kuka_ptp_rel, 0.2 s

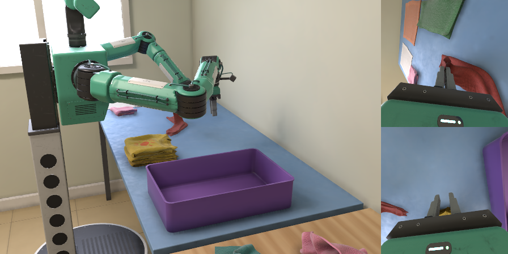R joints 83 46 -78 108 84 -96 71, 575 -213 210, 8 0 -100, -18 -98 -2, 23. L joints 98 28 -127 98 77 -99 80, 574 292 82, 0 71 -70, 15 -70 -70, 3. Torso joints 637. Base. Camera -58 -1732 740, 31 89 -34, 94 -33 -2

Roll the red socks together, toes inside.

L: PTP_REL {A1 -0.61, A2 0.58, A3 -0.44, A4 -0.11, A5 -0.88, A6 0.65, A7 -0.09}
L: GRIP(0.0)
